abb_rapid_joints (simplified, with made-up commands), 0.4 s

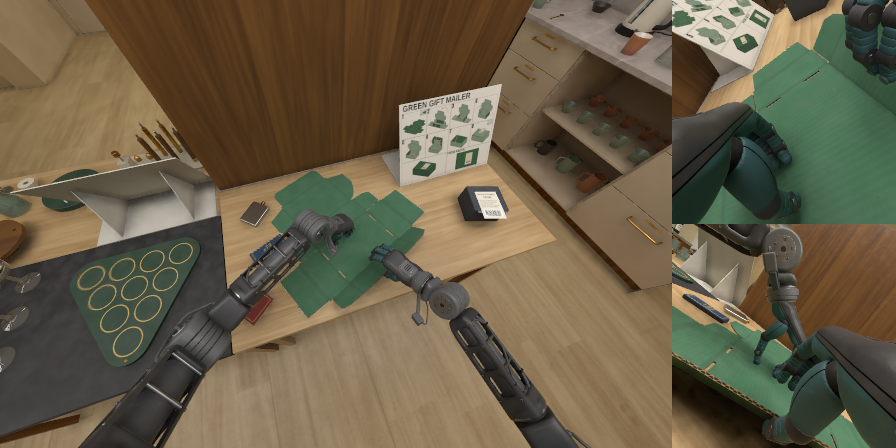R joints -11 34 -17 116 58 -29 -32, 469 -131 833, 38 35 -86, 64 57 52, 43, tips 16 17 125, 21 74 126, 4 74 126, -12 75 121. L joints 35 11 -47 78 35 -59 -5, 581 -21 797, 0 0 -100, -70 72 0, 33, tips 13 -22 124, 21 -68 125, 4 -70 125, -12 -72 122. Torso joints 356. Base. Head 0 60. Camera 228 1 1504, 50 0 -87, 0 -100 0
T_ROB_R: MoveAbsJ [-10.5,34.1,-17.1,115.7,58.0,-28.9,-31.7], v10, fine, tool0;
T_ROB_R: g_MoveTo 42.5;
T_ROB_R: Set_thumb [15.7,16.8,124.6];
T_ROB_R: Set_index [21.2,74.5,125.6];
T_ROB_R: Set_middle [3.9,74.1,125.6];
T_ROB_R: Set_ring [-12.2,74.7,121.5];
T_ROB_L: MoveAbsJ [35.2,10.7,-47.0,78.2,34.5,-59.4,-4.6], v10, fine, tool0;
T_ROB_L: g_MoveTo 32.5;
T_ROB_L: Set_thumb [13.1,-21.5,123.7];
T_ROB_L: Set_index [20.7,-68.2,124.7];
T_ROB_L: Set_middle [4.1,-70.0,124.9];
T_ROB_L: Set_ring [-12.5,-72.4,121.7];
Set_torso [356.2];
Set_base [0.0,0.0,0.0];
Set_head [0.0,60.0];

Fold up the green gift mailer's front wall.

T_ROB_R: MoveAbsJ [2.1,29.3,-17.8,111.7,48.3,-46.7,-21.6], v150, fine, tool0;
T_ROB_R: g_MoveTo 32.3;
T_ROB_R: Set_thumb [14.2,21.5,124.4];
T_ROB_R: Set_index [21.1,74.1,125.8];
T_ROB_R: Set_middle [4.0,74.2,125.7];
T_ROB_R: Set_ring [-12.2,74.5,121.4];
T_ROB_L: MoveAbsJ [33.4,11.0,-47.4,77.0,34.1,-56.7,-5.1], v40, fine, tool0;
T_ROB_L: g_MoveTo 33.2;
T_ROB_L: Set_thumb [15.3,-22.4,124.6];
T_ROB_L: Set_index [20.7,-71.0,125.3];
T_ROB_L: Set_middle [4.0,-71.0,125.5];
Set_head [-0.1,60.0];
